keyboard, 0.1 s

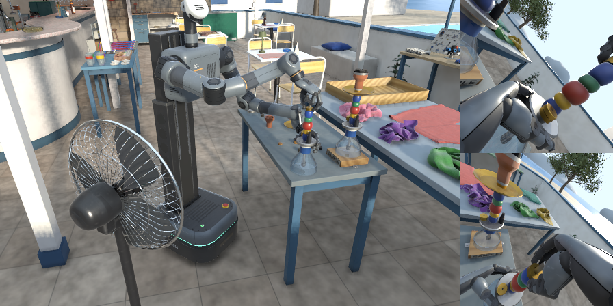R 349 471 1372, 3 100 6, 85 1 -53, 28, tips 13 23 123, 25 67 124, 6 67 124, -13 42 57. L 348 649 1385, -51 9 -86, -86 -11 50, 80, tips 20 -1 126, 29 -105 124, 6 -88 125, -17 -97 121. Base. Camera 1492, -1 45 89, 100 1 0

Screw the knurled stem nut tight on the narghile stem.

R> w1 q11 z8 thumb 1 -1 0 index 0 2 0 middle 0 2 0 ring 0 -1 3 L> x15
